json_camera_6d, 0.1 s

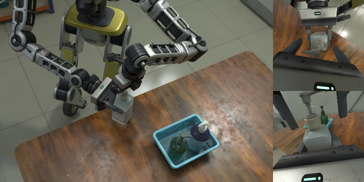R -44 50 1138, 86 49 -16, -48 68 -56, 65. L -49 9 1094, -25 58 78, 69 -46 56, 106. Camera 1042, 8 -60 -80
{"right": {"position": [-0.044, 0.050, 1.138], "rotation": [0.164, -0.553, -0.817, -0.484, 0.677, -0.555], "gripper": 0.065}, "left": {"position": [-0.049, 0.009, 1.094], "rotation": [-0.684, -0.673, 0.281, 0.687, -0.464, 0.559], "gripper": 0.106}}

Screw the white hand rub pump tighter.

{"right": {"position": [-0.044, 0.051, 1.138], "rotation": [0.163, -0.554, -0.816, -0.485, 0.676, -0.555], "gripper": 0.054}, "left": {"position": [-0.049, 0.010, 1.094], "rotation": [-0.575, -0.688, 0.442, 0.812, -0.414, 0.412], "gripper": 0.106}}
